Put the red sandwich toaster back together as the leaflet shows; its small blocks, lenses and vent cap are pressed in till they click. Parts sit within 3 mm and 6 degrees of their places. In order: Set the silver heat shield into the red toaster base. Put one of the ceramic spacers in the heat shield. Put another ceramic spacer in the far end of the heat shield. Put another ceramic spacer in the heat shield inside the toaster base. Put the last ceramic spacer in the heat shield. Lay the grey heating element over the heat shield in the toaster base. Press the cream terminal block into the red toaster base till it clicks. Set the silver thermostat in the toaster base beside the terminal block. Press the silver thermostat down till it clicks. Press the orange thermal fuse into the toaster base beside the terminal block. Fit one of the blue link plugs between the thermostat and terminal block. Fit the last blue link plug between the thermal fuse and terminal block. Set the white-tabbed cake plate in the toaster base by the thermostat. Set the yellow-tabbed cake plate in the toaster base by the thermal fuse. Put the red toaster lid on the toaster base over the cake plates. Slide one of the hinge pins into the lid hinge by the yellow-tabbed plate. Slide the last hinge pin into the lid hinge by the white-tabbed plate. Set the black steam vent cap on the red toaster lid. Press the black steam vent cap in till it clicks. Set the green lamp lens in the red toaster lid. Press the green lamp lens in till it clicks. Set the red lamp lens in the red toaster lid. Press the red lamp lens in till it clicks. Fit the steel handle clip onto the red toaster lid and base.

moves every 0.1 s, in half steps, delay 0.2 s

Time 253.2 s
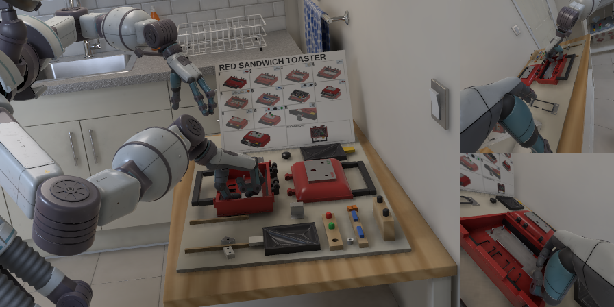C520 R490675631510599502597490524002t525541634i527573636m508554585e411620519 L452640738500600500426500568119t522514652i530370654m506370654e349579832

Rm500500503
hold
hold
R502474496t500497500i500503500
R509448491500498500500t500496500i500504500
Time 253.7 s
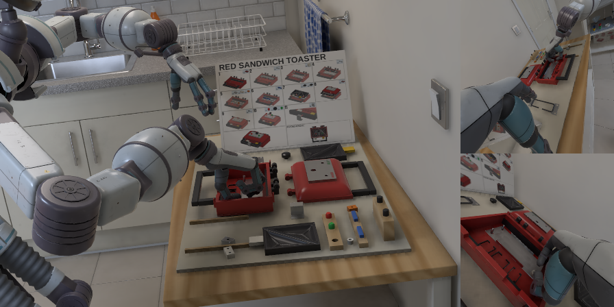C520 R490675631510599502597490524003t524541634i527575635m509554592e411620519 L452640738500600500426500568119t522514652i530370654m506370654e349579832

R524438478500492500500
R539448463500482500500
R558472446500472502500e482450469
R569498435500466502500
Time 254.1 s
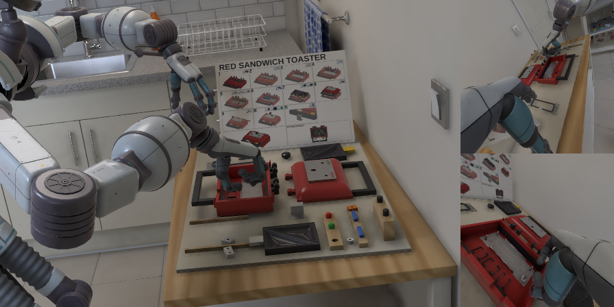C520 R493665628510599503596490528008t524538634i527579635m509554593e411615517 L452640738500600500426500568119t522514652i530370654m506370654e349579832

R576514427502462500500
R578522426502462500500
R580522428502464500500
R580522428502464500500
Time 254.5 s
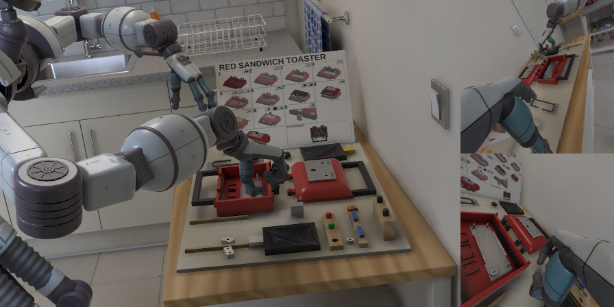C520 R508664614508600505585490551009t524537634i527579635m509554593e408607511 L452640738500600500426500568119t522514652i530370654m506370654e349579832

R577522430502464500500
R577520430500464498500
R578522428500464498500
R580522428500464500500
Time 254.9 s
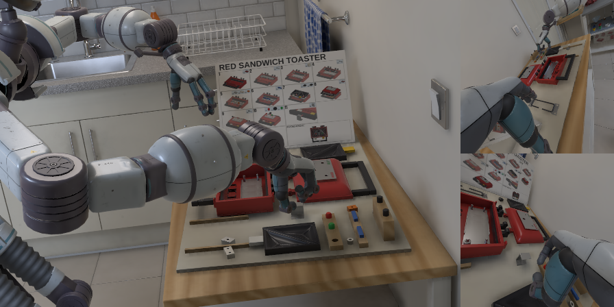C520 R524669598506600508569490572009t524537634i527579635m509554593e410606513 L452640738500600500426500568119t522514652i530370654m506370654e349579832

R577524430500464500500
R575520433498466498500e569512573
R560516446498472498500e563500569
R545510461498480500500
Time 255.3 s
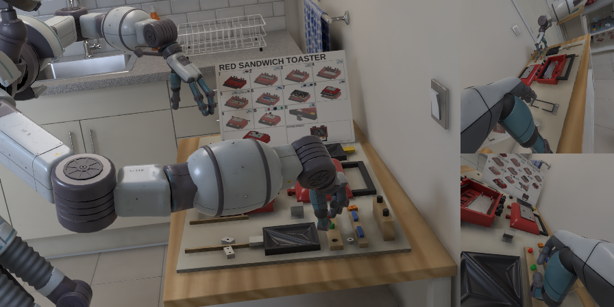C520 R541674582504599510548489587009t524537634i527579635m509554593e421612524 L452640738500600500426500568119t522514652i530370654m506370654e349579832

R524508478498488500500
hold
R500500498496500500500
hold
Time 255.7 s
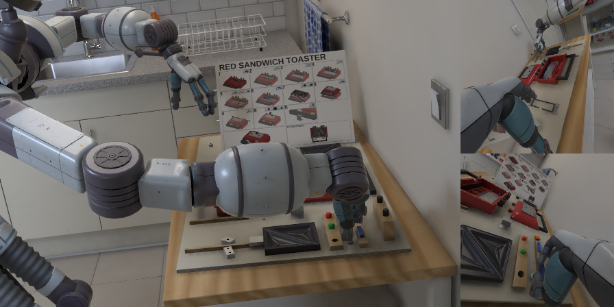C520 R549676575504599511536488593009t524537634i527579635m509554593e432612537 L452640738500600500426500568119t522514652i530370654m506370654e349579832

hold
hold
R500500498500492500500
R498502498498484500500
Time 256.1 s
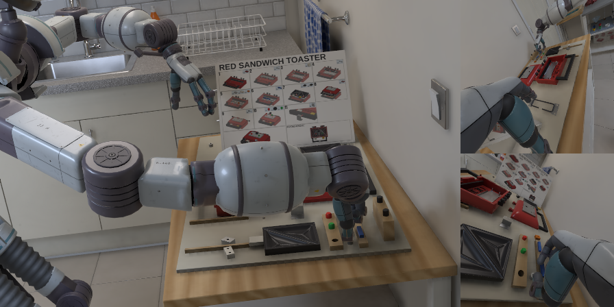C520 R549676575504599510536490593009t524537634i527579635m509554593e432612537 L452640738500600500426500568119t522514652i530370654m506370654e349579832

R498504500498480500500
R500506500498480500500
R500510498498486500500
R500514498
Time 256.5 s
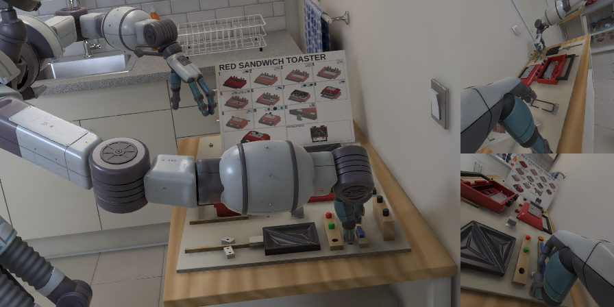C520 R548676575503600509525490596009t524537634i527579635m509554593e435611540 L452640738500600500426500568119t522514652i530370654m506370654e349579832

R498518498500498500500
R500520500
R500514500
hold
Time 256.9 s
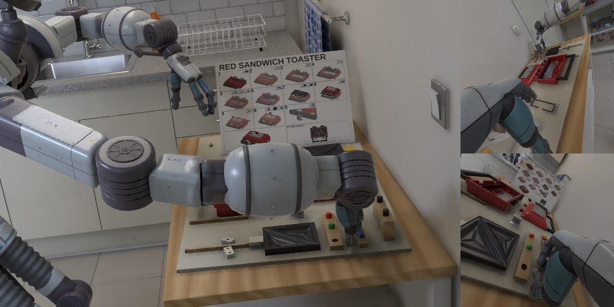C520 R548679574503600509521491597009t524537634i527579635m509554593e437612544 L452640738500600500426500568119t522514652i530370654m506370654e349579832

hold
hold
Rt500506500i500496500
Rt500507500i500495500
Ri500495500
